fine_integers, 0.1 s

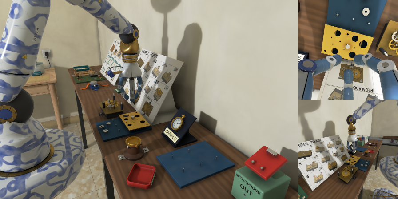R 454 134 991, 0 -1 -100, 27 96 -1, 25, tips 0 -22 146, 17 10 146, -17 10 146. Base. Camera 189 -604 1303, 39 84 -38, 90 -43 -1
45385,13363,99057,-4245,-31126,82,2479,0,-2154,14581,1732,1002,14592,-1686,1006,14562,0,0,0

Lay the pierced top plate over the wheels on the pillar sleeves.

45465,13081,97833,-4271,-31133,91,2913,0,-2235,14625,2000,1164,14674,-1958,1164,14644,2,12,0
